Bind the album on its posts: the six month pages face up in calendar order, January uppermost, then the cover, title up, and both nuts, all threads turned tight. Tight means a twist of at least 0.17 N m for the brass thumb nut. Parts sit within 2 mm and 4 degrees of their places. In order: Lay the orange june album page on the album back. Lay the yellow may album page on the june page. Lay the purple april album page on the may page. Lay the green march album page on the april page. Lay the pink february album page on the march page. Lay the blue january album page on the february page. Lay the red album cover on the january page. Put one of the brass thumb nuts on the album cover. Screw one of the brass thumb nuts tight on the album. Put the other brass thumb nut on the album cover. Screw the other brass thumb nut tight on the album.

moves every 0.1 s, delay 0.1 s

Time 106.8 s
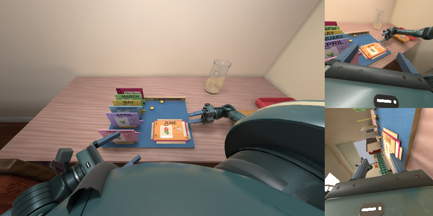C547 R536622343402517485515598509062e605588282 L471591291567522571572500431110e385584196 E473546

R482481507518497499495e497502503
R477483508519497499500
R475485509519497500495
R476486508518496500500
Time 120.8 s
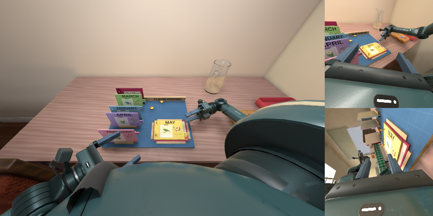C547 R531620342408518467514598515048e600590290 L471590291567522571572500431110e385584196 E473546

R481485500518499502500
R479485500519499502492
R478487500518499501500
R478487500518499501492
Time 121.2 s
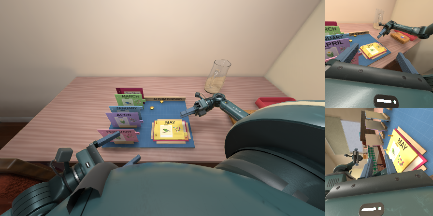C547 R523613342408525470511591541032e601589289 L471590291567522571572500431110e385584196 E473546

R478487499518499502500e495506498
R478486499518499502496e494506499
R478489500518499502500
R477493500518499501500
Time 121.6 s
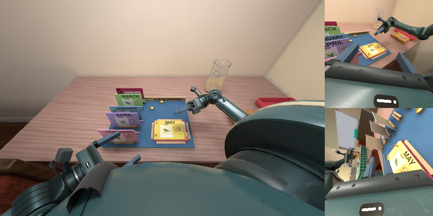C547 R514607341408530476508577563020e599591289 L471590291567522571572500431110e385584196 E473546

R476498500518498501500
R476502500518498502500
R475505500519499502500
R474506500519499501500
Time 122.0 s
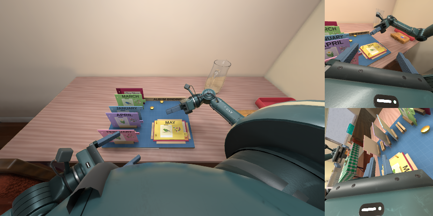C547 R503607341407533482505558582020e596594289 L471591291567522571572500431110e385584196 E473546

R475506500518499501500
R475507500518499501500
R475507500518499501500
R475506500518499502500
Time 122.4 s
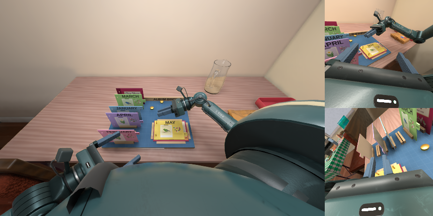C547 R491610341407536491502530595020e589599289 L471591291567522571572500431110e385584196 E473546

R475506500518499502500
R475506500517499501500
R477506500515499501500
R480506500511499501500
